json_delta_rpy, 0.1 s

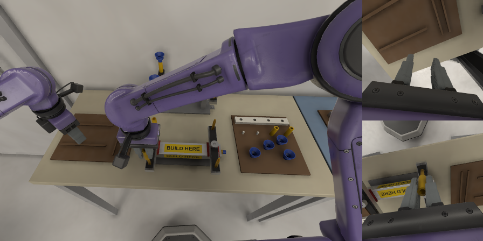R 361 89 1004, 0 0 -100, 9 100 0, 17. L 437 318 1002, 0 0 -100, -64 -77 0, 38. Base. Camera 125 -4 1464, 61 -3 -79, -5 -100 0

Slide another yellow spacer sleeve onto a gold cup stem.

{"right": {"position": {"x": -0.1, "y": -0.9, "z": -2.3}, "grip": 0.00}}
